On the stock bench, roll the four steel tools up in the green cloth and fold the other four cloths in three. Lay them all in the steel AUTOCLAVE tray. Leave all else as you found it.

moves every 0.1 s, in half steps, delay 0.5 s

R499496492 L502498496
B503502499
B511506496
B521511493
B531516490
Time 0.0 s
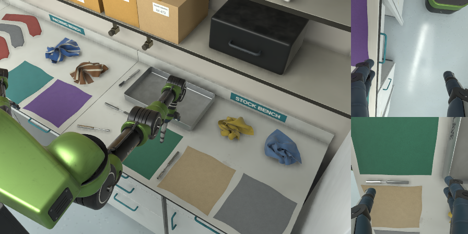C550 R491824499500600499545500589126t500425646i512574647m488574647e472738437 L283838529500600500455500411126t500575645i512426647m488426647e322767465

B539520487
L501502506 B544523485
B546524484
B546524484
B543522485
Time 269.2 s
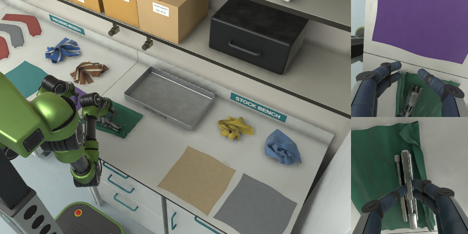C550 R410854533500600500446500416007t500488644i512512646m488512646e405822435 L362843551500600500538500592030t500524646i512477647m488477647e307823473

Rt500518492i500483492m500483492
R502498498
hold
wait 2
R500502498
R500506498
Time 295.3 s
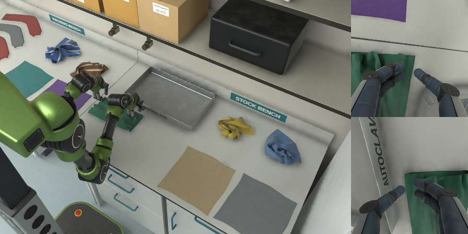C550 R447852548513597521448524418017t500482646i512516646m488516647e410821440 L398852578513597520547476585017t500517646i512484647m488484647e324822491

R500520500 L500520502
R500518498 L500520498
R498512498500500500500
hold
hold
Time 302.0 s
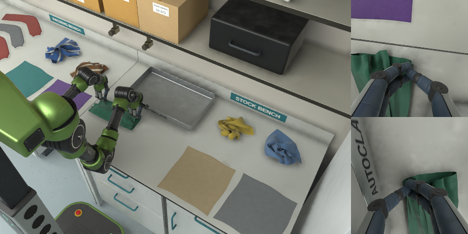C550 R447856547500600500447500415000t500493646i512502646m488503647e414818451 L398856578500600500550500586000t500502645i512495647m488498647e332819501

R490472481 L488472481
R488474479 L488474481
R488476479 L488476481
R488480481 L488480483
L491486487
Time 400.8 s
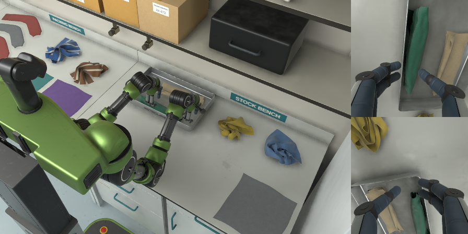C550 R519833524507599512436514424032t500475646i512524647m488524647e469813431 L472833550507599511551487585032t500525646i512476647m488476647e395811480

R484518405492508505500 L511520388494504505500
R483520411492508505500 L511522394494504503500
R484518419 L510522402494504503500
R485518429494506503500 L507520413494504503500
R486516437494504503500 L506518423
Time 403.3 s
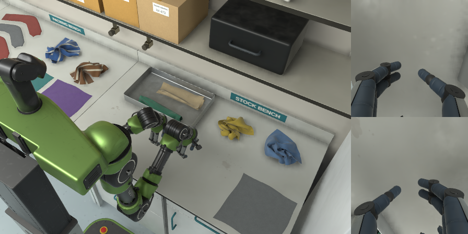C550 R512841478500600500426500432032t500475646i512524647m488524647e456823401 L479842497499600500558501582032t500525646i512476647m488476647e391817461

B500446500
B500442500
B500438500
B500436499
B500434500
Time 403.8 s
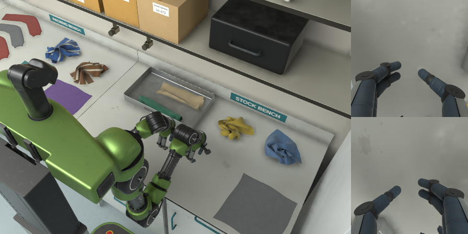C550 R524841470500600500426500432032t500475646i512524647m488524647e468823394 L490842490500600499558501582032t500525646i512476647m488476647e403817453

B500433500
B500434500
B500436499
R496498500 B500439499
B500443500
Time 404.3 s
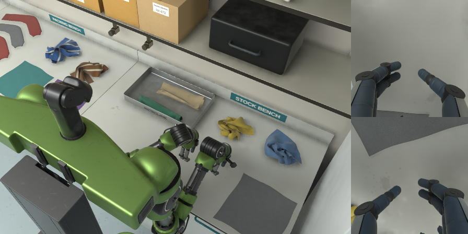C550 R553841452500600500426500433032t500475646i512524647m488524647e500823374 L520842471499600500558501582032t500525646i512476647m488476647e435817433

B500449500
B500455500
B500462500
B500469500
B500477499
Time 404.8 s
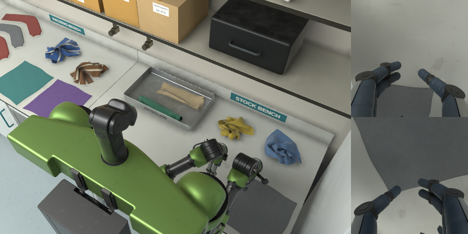C550 R580841435499600500426500433032t500475646i512524647m488524647e523823359 L546842454499600500558501581032t500525646i512476647m488476647e458817419

B500486499
hold
hold
L494500501 B500500500
L500506498
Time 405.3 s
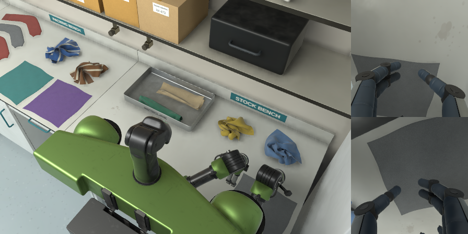C550 R600841422499600500426500433032t500475646i512524647m488524647e544823346 L566842441499600500558501581032t500525646i512476647m488476647e479817405

L508516495
L512528495
L510540497
L508550499
L506558499500502498500
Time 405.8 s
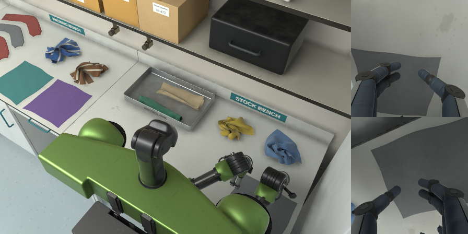C550 R601841421500600500426500433032t500475646i512524647m488524647e545823345 L568842440500600499558501581032t500525646i512476647m488476647e480817405

L504558500
L502554498
L500544498502500498500
L498534498
hold
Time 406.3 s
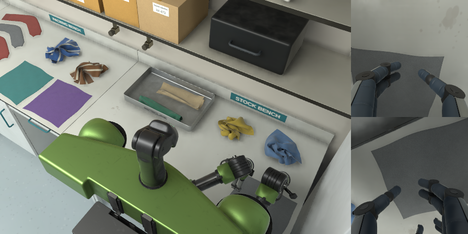C550 R602841421500600500426500433032t500475646i512524647m488524647e545823345 L570847440499600500558501581032t500525646i512476647m488476647e480817404

L498510498
hold
hold
hold
hold
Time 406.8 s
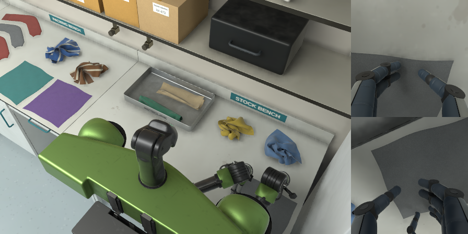C550 R602841421500600500426500433032t500475646i512524647m488524647e545823345 L571858440500600500559500581032t500525646i512476647m488476647e478817404

hold
hold
L496498500
hold
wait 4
L498502498
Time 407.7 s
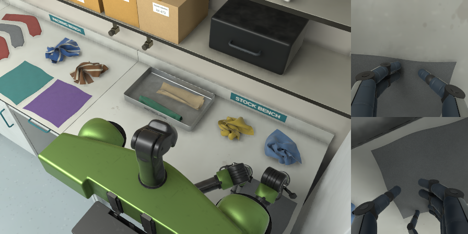C550 R602841421500600500426500433032t500475646i512524647m488524647e545823345 L571859440500600500559500581032t500525646i512476647m488476647e478818403

L498504498
hold
L498506500
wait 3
L492504503
L485504508m500501499
L473502515500498500500
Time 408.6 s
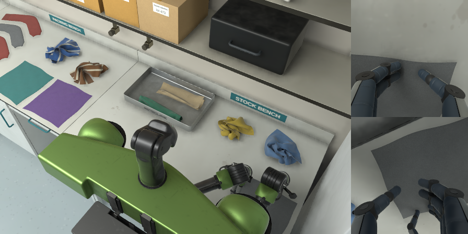C550 R602841421500600500426500433032t500475646i512524647m488524647e545823345 L571859440500600500559500581032t500525646i512476647m488476647e478818403

L464502522
L453502529
L445502534500498500500m500499500
L439502536t500501500
L436502539500496500500
L434502541
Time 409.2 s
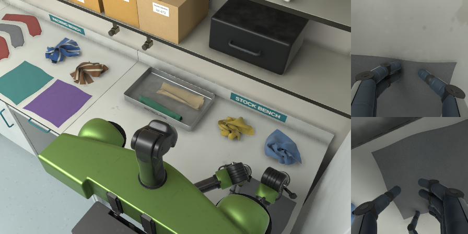C550 R602841421500600500426500433032t500475646i512524647m488524647e545823345 L570859441500600500559500581031t500525645i512476646m488477646e477818404

L434504541m500500501
L434504543500498502500i500499501
L436504541500498502500
L434504541500496502500
L434504541i500498501
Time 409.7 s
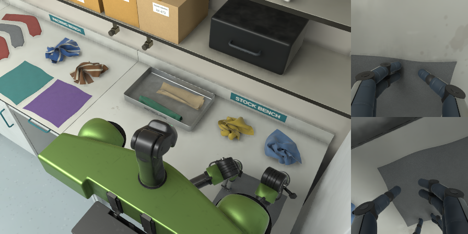C550 R602841421500600500426500433032t500475646i512524647m488524647e545823345 L560859447501600500557500582032t500525645i512477646m488476646e470820404

L434504541500496500500
L434504541
L438504539
L441502536500498500500
L451502529t500500501
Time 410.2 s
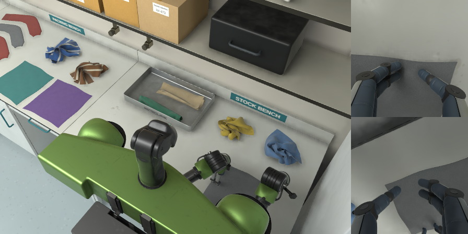C550 R602841421500600500426500433032t500475646i512524647m488524647e545823345 L548859455500600500556500583032t500525645i512477647m488476647e462822403

L458502524i500497501
L472504517502498502500
L481504510i500498500
hold
L494504501500500500500
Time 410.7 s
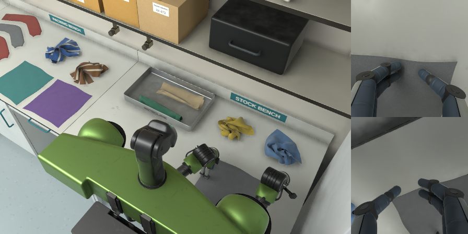C550 R602841421500600500426500433032t500475646i512524647m488524647e545823345 L536859463500600499554500584032t500525645i512477647m488476647e456823402

Lt500501500
hold
hold
R488502505500496500500 Lt500501500
R479504512500494500500
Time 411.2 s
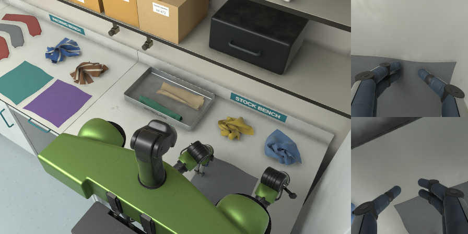C550 R602841421500600500426500433032t500475646i512524647m488524647e545823345 L531859466500600500553500585032t500525646i512475647m488476647e454823401

R466508522500490500500 Li500500501
R458510526500488500500 Lm500500499
R447512534500484500500
R442514538500482500500 Li500499500
R436516541502480500500 Li500499500
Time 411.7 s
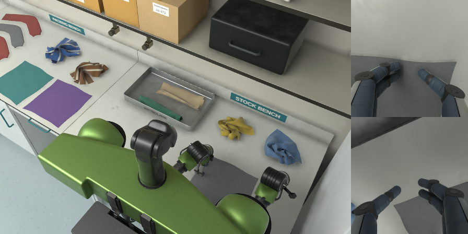C550 R601841421500600500427500432032t500475646i512524647m488524647e545823345 L531859466500600500553500585032t500525646i512475647m488476647e454823401

R436518541502480500500 Lt500501500i500499500m500500501
R440516538502480500500 Li500500501
R445514534500482500500 Li500501500
R453512529500486500500
R462508524500488500500
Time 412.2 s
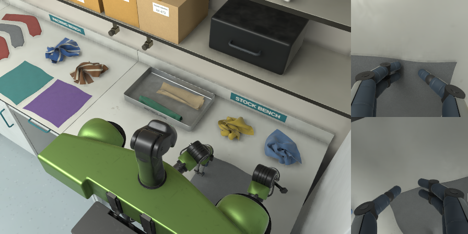C550 R592843427500600500433500425032t500475646i512524647m488524647e544823345 L531859466500600500553500585032t500525646i512476647m488476646e454823401

R475506515
R487502507 Lm500499500
hold
hold
hold
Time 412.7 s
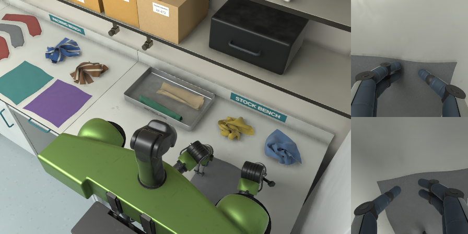C550 R581846434500600500443500418032t500475646i512524647m488524647e543823345 L531859466500600500553500585032t500525645i512476646m488477647e454823401

R500506502 Li500499500
R504516504500498500500
R507528505500496500500
R507538505
R504546504 Li500500501
R502548502502498502500
R500544500
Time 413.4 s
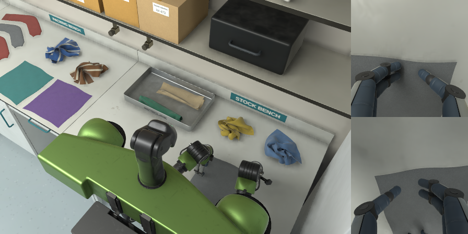C550 R579847436500600500445500416032t500475646i512524647m488524647e543823346 L531859466500600500553500585032t500525645i512476646m488476647e454823401

R500534498
R498522498
Lt500500501
hold
hold
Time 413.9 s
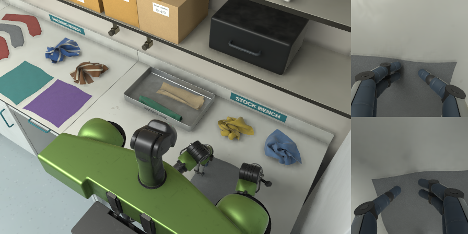C550 R580854437500600500447500415032t500475646i512524647m488524647e543823345 L531859466500600500553500585032t500525645i512476647m488476647e454823401

hold
hold
R500500500
Lt500501500
R500502500
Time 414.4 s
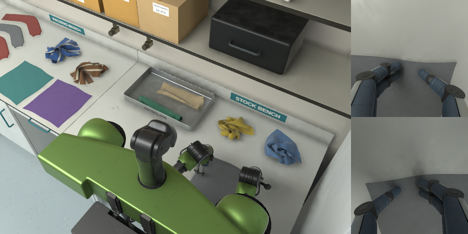C550 R580859437499600501447500415032t500475646i512524647m488524647e542823343 L531859466500600500553500585032t500525646i512476647m488476647e454823401

hold
R498502498
Ri500499500 Lt500500499i500499500
hold
Rt500499500
Li500499500
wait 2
Rt500505500i500495500m500495500 Lt500496500i500504500m500505500
hold
R500502500t500505500m500495500 L498504498
Rt500505500i500496500m500495500 Lt500497500i500504500m500505500
R500504498t500505500i500496500m500495500 Lt500497500i500504500m500505500
Rt500505500i500496500m500495500 Lt500497501
R498502498t500505500i500496500m500495500 L498504500t500497501i500504501m500504501
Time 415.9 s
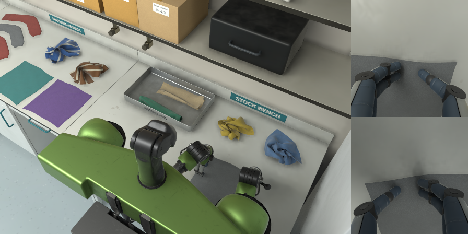C550 R580859437499600501447500415028t500477646i512522646m488522647e542823343 L531860466500600500553500585029t500523645i512477646m488478646e454823401

Rt500505500i500496500m500495500 Lt500496500m500504500
Rt500505500i500496500m500495500 Lt500495500i500504500m500505500
R500504498t500504500i500496500m500495500 Lt500495500i500505500m500506500
Rt500504501i500496501m500495500 Lt500496500i500505500m500505500
Rt500504501i500496501m500495500 Lt500495500i500505500m500506500
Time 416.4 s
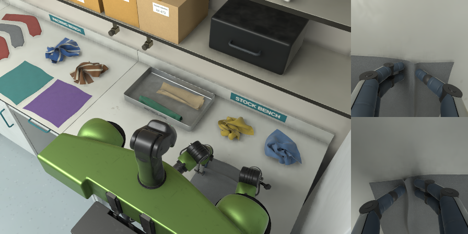C550 R580860437499600501447500415015t500484645i512516646m488516647e542823343 L531860466500600500553500585019t500519645i512482646m488484646e454823401

Rt500505500i500496500m500494500 L498504498t500495500i500506499m500506499
R498504498t500501499i500494499m500493499 Lt500496500i500505500m500505500
Rt500501499i500493499m500492499 Lt500495500i500505500m500505500
R498504496m500497498 L498504498t500495500i500505500m500506500
R500502498i500493499 Lt500497500i500505500m500506499
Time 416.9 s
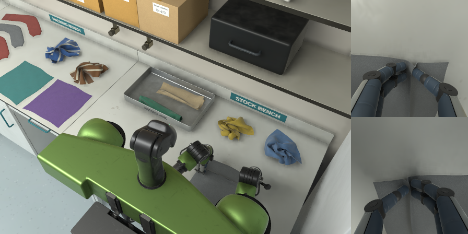C550 R580860437499600501447500415003t500490645i512511646m488509647e542823343 L531859466500600500553500585009t500514645i512486647m488490647e454823401

Ri500493499m500499499 Lt500500499i500506500m500502499
Rt500506498i500496498m500494498 Li500506500
Rt500514494i500491495m500488495 Lt500490496i500507497m500509496
R500504498t500521489i500485492m500482492 L498504500t500481491i500511493m500515493
Rt500522488i500484492m500481491 Lt500476488i500515491m500519491
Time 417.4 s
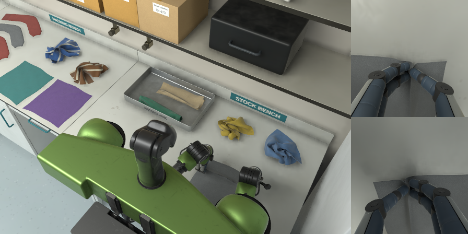C550 R580859437499600501447500415000t500489646i512508647m488506648e542823343 L531859466500600500553500585000t500509646i512493647m488494648e454823401

Ri500484492 Lm500518491
Li500514492
hold
L498504498
hold
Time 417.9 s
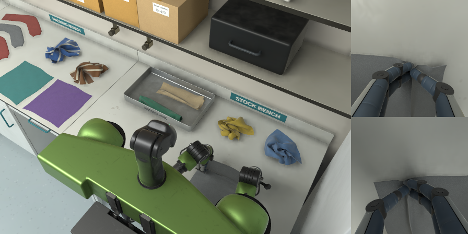C550 R581859438499600501447500415000t500491646i512504646m488506647e542823343 L531859467500600500553500585000t500509645i512497647m488497647e454823401

hold
hold
R498504498 L498506498
hold
hold
L496504498
hold
hold
R500502496
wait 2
R500492498498500498500 L498494498
R498478498 L498482496
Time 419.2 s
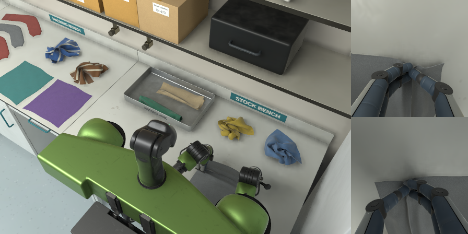C550 R580860438499600501447500415000t500491645i512504646m488505647e542823343 L531859467500600500553500585000t500507645i512497646m488497647e454823401

R498462498 L498464498
R498446498 L498448498
R498434498502502498500 L498432500502498500500
R496424500504502496500 L496424502506498497500
R494418503507502493500 L496416504508498495500
R490414505509502493500 L495414507510498495500
R488412505511502493500 L493412509509498493500
R486412505511502493500 L491412511511498493500
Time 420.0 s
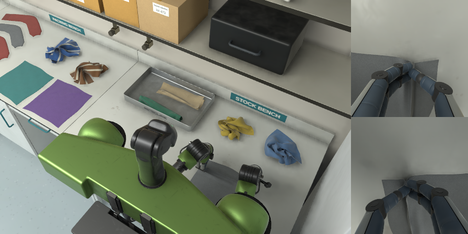C550 R580855437500600500447500415000t500492645i512504646m488504647e542823344 L531855466500600500553500585000t500507645i512498646m488497647e455823401

R487412507511502493500 L491412515513498493500
R489412511513504493500 L494414517515496490500
R492414517515504492500 L494414521515496490500
R494416521517504490500 L494416523517496490500
R496416524517504490500 L497416526517496488500
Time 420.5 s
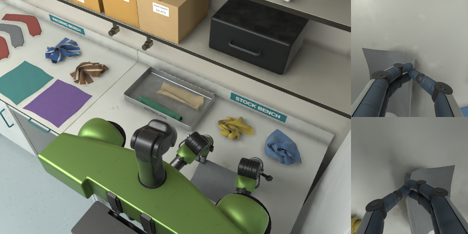C550 R579839438504600505446506416000t500492645i512504646m488504647e543823347 L530840468503600505552494585000t500507645i512498646m488497647e457823403

R499416528519504488500 L499418528517496488500
R503422532519504490500 L505422532517496488500
R508426535517502490500 L510426535517498490500
R512438537515500490500 L514438537515500490500
R514446537513500491500 L514446537513500493500
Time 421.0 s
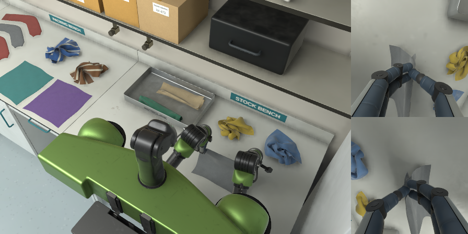C550 R578822441509599514445517418000t500492645i512504646m488504647e544822352 L529823472509599515550483585000t500507645i512498646m488497647e460822406

R513460533511500493500 L513460533511500493500
R513470527510500495500 L513468527510500495500
R508480515
R505490506504500498500 L505488508504500498500
hold
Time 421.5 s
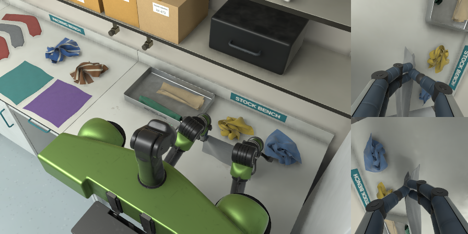C550 R579806449517595526445531423000t500492645i512504646m488504647e546819362 L531807479517595527546469583000t500506645i512497646m488497647e467820412

hold
hold
hold
hold
hold
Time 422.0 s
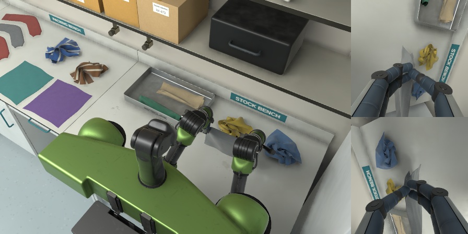C550 R581802454520593531446537424000t500492645i512504646m488504647e546818365 L533802484519593531545464581000t500506645i512497646m488497647e469819414

L500500496
R498498498
hold
hold
hold
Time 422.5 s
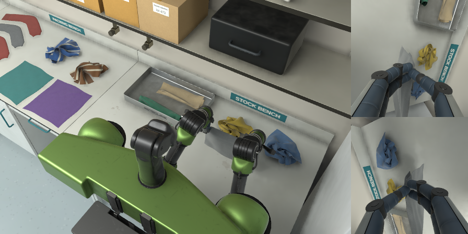C550 R581801454520593531446537424000t500492645i512504646m488504647e546819365 L533802484519593531545463581000t500506645i512497646m488497647e469819414

hold
B500504500
B500512500
B500521500
B500530500
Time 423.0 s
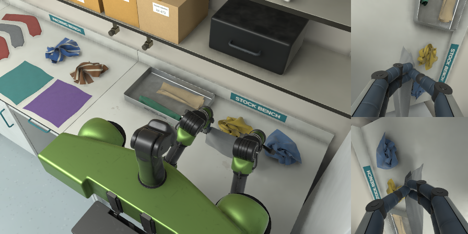C550 R581801454520593531446537424000t500492645i512504646m488504647e546819365 L533802484519593531545463581000t500506645i512497646m488497647e469819414

B500539500
B500547500
B500553500
B500559500
B500563500
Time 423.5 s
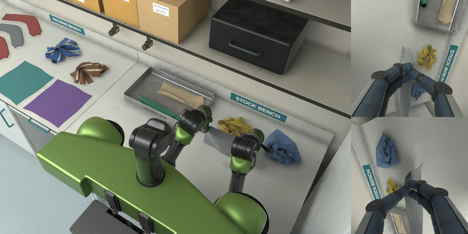C550 R577801456520593531446537424000t500492645i512504646m488504647e540818369 L529802487519593532545463581000t500506645i512497646m488497647e462819418

B500567500
B500569500
B500570500
B500569500
B500568500
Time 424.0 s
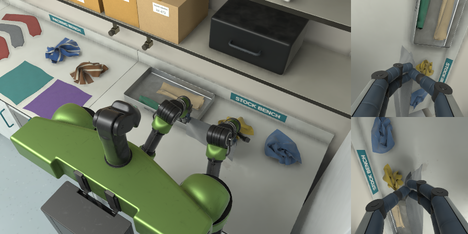C550 R557801470520593531446537424000t500492645i512504646m488504647e521818381 L509802500519593531545463581000t500506645i512497646m488497647e444819430

B500565500
B500560500
B500554500
B500548500
B500541500
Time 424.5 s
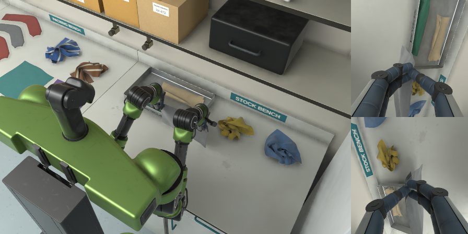C550 R523801491520593531446537424000t500492645i512504646m488504647e485818404 L475802521520593531545463581000t500506645i512497646m488497647e408819453

B500533500
B500524500
B500515500
hold
hold
